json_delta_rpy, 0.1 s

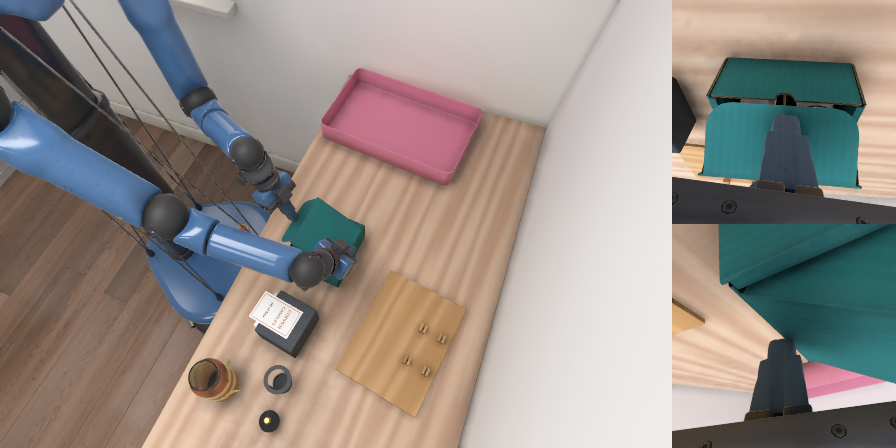R 676 -18 96, 14 63 -76, -96 28 5, 0. L 504 3 132, 41 -9 -91, 21 98 0, 0. Base. Camera 881 -420 1123, -23 40 -89, 91 40 -6

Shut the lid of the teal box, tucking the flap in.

{"left": {"position": {"x": 0.7, "y": -0.6, "z": -0.4}}}
